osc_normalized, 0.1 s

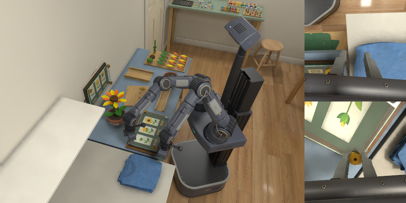R 618 45 59, 0 0 -100, -9 100 0, 24. L 443 242 108, 0 0 -100, 60 80 0, 35. Base. Camera 697 913 1335, -17 -67 -72, -98 22 2

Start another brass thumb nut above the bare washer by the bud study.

[0.000, -0.005, -0.013, 0.000, 0.000, 0.000, 0.99, 0.000, 0.000, 0.000, 0.000, 0.000, 0.000, 0.36, 0.000, 0.000, 0.000]
